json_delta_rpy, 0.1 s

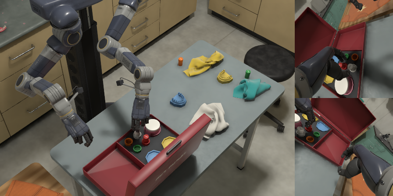R 403 -448 972, 0 1 -100, 100 0 0, 38, tips 15 20 124, 24 74 125, 6 73 125, -10 40 66, -22 39 60. L 487 -209 917, 0 -1 -100, -57 82 -1, 37, tips 15 -21 124, 24 -73 126, 7 -73 126, -10 -40 66, -21 -39 59. Base. Camera 1280 -1025 2353, -45 50 -74, 74 67 0

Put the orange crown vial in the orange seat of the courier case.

{"left": {"position": {"x": -1.5, "y": 4.0, "z": 0.9}}}
